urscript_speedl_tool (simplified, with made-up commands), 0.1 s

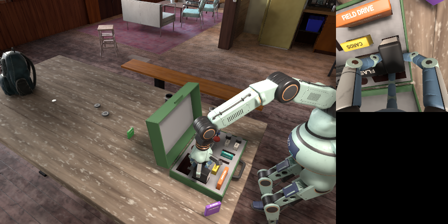R 158 820 654, 3 100 1, -97 3 -25, 47, tips 0 -31 147, 29 17 146, -26 15 146. Base. Camera 921, 1 60 80, 100 -1 0

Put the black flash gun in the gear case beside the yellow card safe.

speedl(in_tool([-0.001, 0.002, 0.022, 0.00, 0.00, 0.00]), a=5)
rq_move(198)
set_thumb([0.000, 0.000, 0.000])
set_index([0.000, 0.000, 0.000])
set_middle([0.000, 0.000, 0.000])
set_base([0.000, 0.000, 0.00])
